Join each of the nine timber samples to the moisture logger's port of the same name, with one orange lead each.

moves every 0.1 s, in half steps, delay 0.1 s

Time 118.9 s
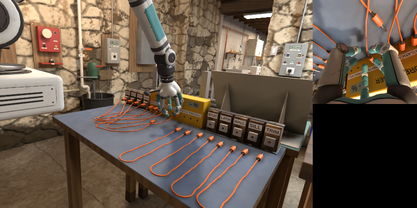C514 R523557455518597519556474579045t500470646i528490647m518525647r482525647l472491647e462424391

R525500465476430505500
R529502466476424507500
R528502468478422507500
R526502469482428508500
R520500476488446507500
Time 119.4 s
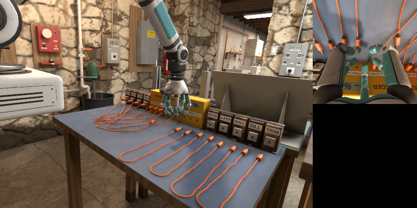C514 R529557445505600506498494600044t500470646i528490647m518524647r482524647l472491647e468427390

R512500482493464504500
R506500491495482503500
R501500496498494501500
hold
hold
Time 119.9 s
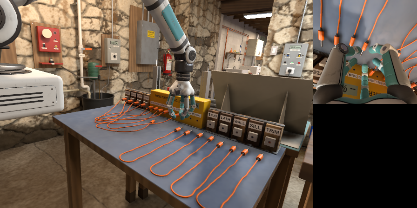C514 R532557441499600500469500595044t500470646i528490647m518524647r482524647l472491647e471430390

hold
hold
R494510492
R485526486
R476542478500502500500
R475552476
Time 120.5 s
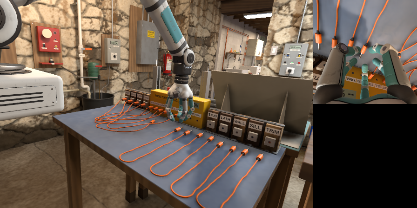C514 R530561440500600500469500595044t500470646i528490647m518524647r482524647l472491647e471431390

R478548478500502498500
R485536484
R494524492
R497518495
R500514498
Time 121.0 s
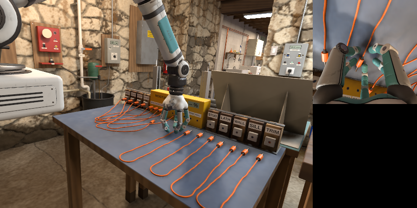C514 R526572436500600500470500595044t500470646i528490647m518524647r482524647l472491647e473433391

R500510498t500501500i498501500m499498500r501499500l502501500
Rt500505500i495502500m497495500r503496500l505502500
Rt500508500i492503500m494493500r505493500l508503500
Rt500510500i490504500m493491500r507491500l510504500
Rt500511500i489504500m492490500r507490500l512504500
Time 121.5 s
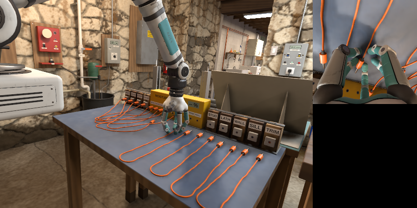C514 R526573436500600500470500595033t500476646i523492647m515520647r485520647l477492647e473434392

R497504497t500509500l502501499
Rt500504498i494502497m496495497r504492496l508504496
Rt500506497i489503494m494491494r507487493l514507493
Rt500506497i490503495l515508494
Rr505488495
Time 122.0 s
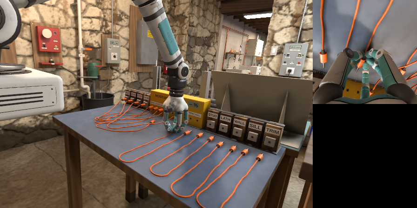C514 R526573436501600501470500595012t500486645i514496646m506508644r492516647l483492647e473434392

Ri491502496
Rm498498499
hold
R497502497
R497490497
R494472499
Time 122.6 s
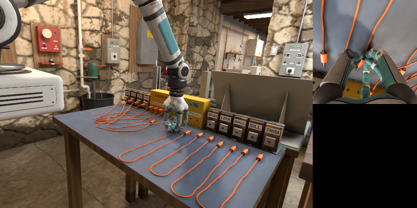C514 R526573436501600500470500595009t500487645i514496646m505506643r494516647l484492648e473434392

R494452509502500499500
R491444522505500497500
R491460537507500496500
R494482544508498494500
R505504540508498492500
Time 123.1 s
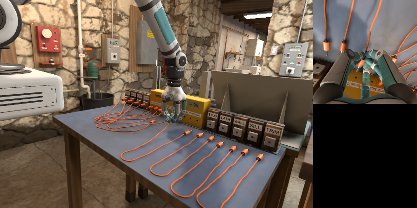C514 R524563442503600504470497595009t500488645i514496646m505506643r494516647l484492648e469428391

R515512530508498492500
R516514518
R510510509504500499500
R505504503502500499500
hold
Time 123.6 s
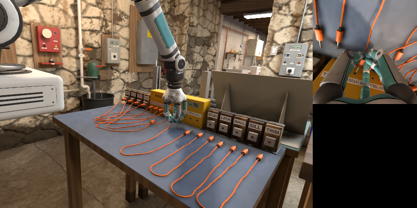C514 R527566449508599509469494595009t500488645i514496646m505506643r494516647l484492648e469432393

hold
R499498498
hold
hold
hold
R499498498
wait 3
R508494508497502503500
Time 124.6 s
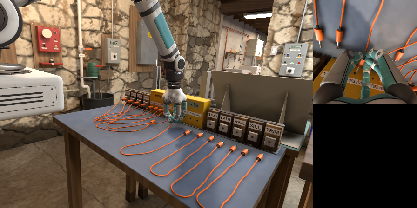C514 R527566449508599509469494595009t500488645i514496646m505506643r494516647l484492648e469432393

R515492516494506507500
R515496516494504507500
R512498511
R510496509
R510492511
